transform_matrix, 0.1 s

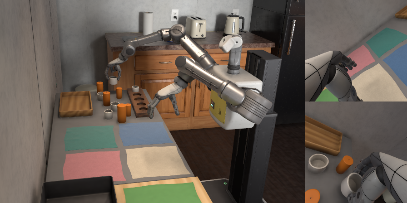R 621 -600 110, 0 0 -100, 91 -42 0, 48, tips 13 18 134, 26 82 135, 6 83 135, -11 46 60. L 493 259 223, 0 0 -100, -100 0 0, 104, tips 9 10 133, 25 -112 135, 7 -113 135, -11 -113 131. Base. Camera 862 1627 853, -21 -90 -38, -98 22 3
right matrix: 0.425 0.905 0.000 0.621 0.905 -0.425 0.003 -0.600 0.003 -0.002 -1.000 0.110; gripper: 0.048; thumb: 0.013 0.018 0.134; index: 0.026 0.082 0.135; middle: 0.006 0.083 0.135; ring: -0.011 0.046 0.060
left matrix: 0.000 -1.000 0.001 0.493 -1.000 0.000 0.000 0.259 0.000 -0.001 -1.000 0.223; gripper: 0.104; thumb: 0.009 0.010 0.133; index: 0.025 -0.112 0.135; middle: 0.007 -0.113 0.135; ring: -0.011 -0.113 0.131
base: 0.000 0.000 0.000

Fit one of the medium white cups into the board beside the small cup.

right matrix: 0.385 0.923 -0.005 0.603 0.923 -0.385 -0.004 -0.584 -0.005 -0.003 -1.000 0.132; gripper: 0.033; thumb: 0.013 0.033 0.132; index: 0.026 0.075 0.134; middle: 0.006 0.076 0.134
left matrix: 0.000 -1.000 0.001 0.493 -1.000 0.000 -0.001 0.259 0.001 -0.001 -1.000 0.223
